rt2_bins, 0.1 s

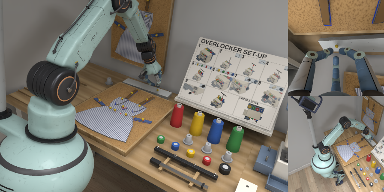R 609 -60 54, 34 -19 -92, 60 80 6, 18, tips 0 -17 147, 15 9 146, -15 9 146. Base. Camera -525 -574 668, 78 40 -49, 50 -86 9

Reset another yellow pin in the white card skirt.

0 128 128 127 135 131 116 222 128 128 128 128 128 128 128 128 128 128 128 128
